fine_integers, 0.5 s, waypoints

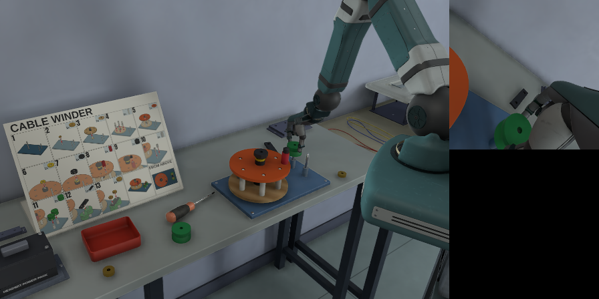R 452 -281 102, -1 0 -100, 80 -60 -1, 30, tips 15 15 124, 15 75 125, 6 45 63. Base. Camera 41 937 787, 42 -76 -49, -86 -50 3
45177,-28071,10226,-28099,-13964,87,2960,1506,1513,12444,1503,7491,12516,640,4454,6328,0,0,0

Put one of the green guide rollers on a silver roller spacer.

45123,-28071,7952,-28102,-13964,85,1424,1636,2941,12232,1649,6117,12243,642,4461,6326,3,0,-5
